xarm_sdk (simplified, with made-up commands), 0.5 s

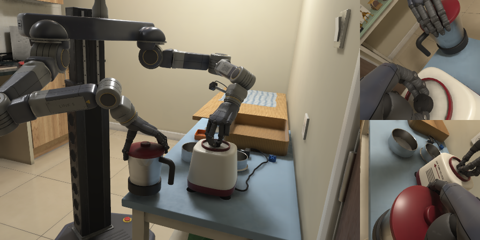R 422 -53 142, 0 0 -100, 9 100 0, 96, tips 15 -10 122, 21 120 114, 4 117 118, -12 116 116, -28 113 96. L 522 178 167, -1 0 -100, -18 98 1, 21, tips 11 -29 123, 26 -63 124, 8 -66 124, -10 -40 60, -21 -39 54. Base. Camera 1133 -526 516, -72 63 -29, 65 76 5
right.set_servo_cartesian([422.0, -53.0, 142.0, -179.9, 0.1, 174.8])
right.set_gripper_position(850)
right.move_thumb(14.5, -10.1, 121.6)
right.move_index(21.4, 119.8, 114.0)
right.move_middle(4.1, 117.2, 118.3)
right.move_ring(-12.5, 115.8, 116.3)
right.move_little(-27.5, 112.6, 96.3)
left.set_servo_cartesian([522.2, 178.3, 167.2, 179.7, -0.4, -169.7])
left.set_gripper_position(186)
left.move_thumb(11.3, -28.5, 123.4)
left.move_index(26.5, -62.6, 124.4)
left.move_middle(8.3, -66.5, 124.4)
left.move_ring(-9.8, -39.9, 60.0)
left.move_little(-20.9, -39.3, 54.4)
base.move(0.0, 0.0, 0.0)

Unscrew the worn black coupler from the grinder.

right.set_servo_cartesian([421.9, -53.0, 144.0, -180.0, 0.1, 174.8])
right.move_thumb(11.7, 29.0, 122.6)
right.move_index(18.4, 99.2, 120.3)
right.move_middle(5.2, 99.3, 121.7)
right.move_ring(-9.7, 106.7, 119.3)
right.move_little(-27.8, 113.7, 95.1)
left.set_servo_cartesian([522.3, 178.0, 168.5, 179.7, 0.0, -126.7])
left.set_gripper_position(74)
left.move_thumb(19.3, -46.1, 118.2)
left.move_index(22.5, -56.8, 122.3)
left.move_middle(5.4, -57.2, 121.5)
left.move_ring(-9.7, -41.4, 56.2)
left.move_little(-21.0, -40.3, 51.7)
